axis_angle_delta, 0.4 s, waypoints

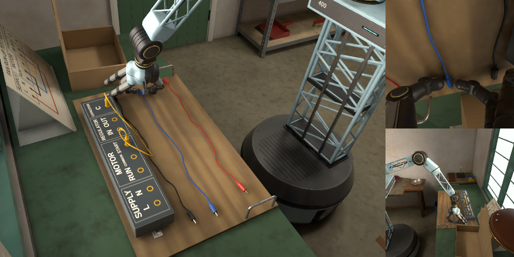R 798 -260 18, -4 -31 -95, 92 -38 8, 22, tips 0 -24 158, 30 122 159, 0 22 160, -30 124 157. Camera 1213 660 847, -42 -57 -71, -84 53 7

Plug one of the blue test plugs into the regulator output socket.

position: 0.0 0.0 -0.7; rotation: 0.02 -0.99 0.14 0.2; gripper: 2.3; thumb: 0.0 0.0 0.0; index: 0.0 0.3 -0.3; middle: 0.0 0.0 0.0; ring: 0.0 0.0 0.0
